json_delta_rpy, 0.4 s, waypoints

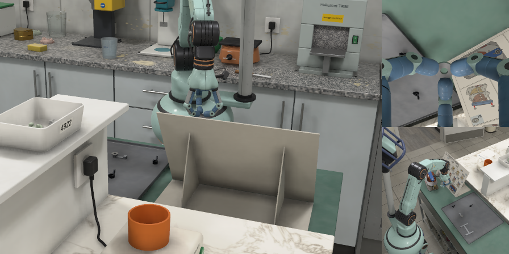R 432 186 184, 0 0 -100, 89 45 0, 16, tips 0 -17 132, 13 8 132, -13 7 132. Base. Camera 1974 621 741, -90 -27 -35, -30 95 3

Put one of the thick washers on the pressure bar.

{"arm": {"position": {"x": -4.8, "y": 145.9, "z": 19.9}, "rotation": {"roll": 0.4, "pitch": 0.3, "yaw": 0.0}, "grip": 0.01, "thumb": {"thumb_x": 0.0, "thumb_y": 2.3, "thumb_z": -2.3}, "index": {"index_x": -3.5, "index_y": -1.8, "index_z": -2.9}, "middle": {"middle_x": 3.3, "middle_y": -2.7, "middle_z": -2.7}}, "base": {"forward": 0.0, "left": -0.1, "turn_left": 0.0}}
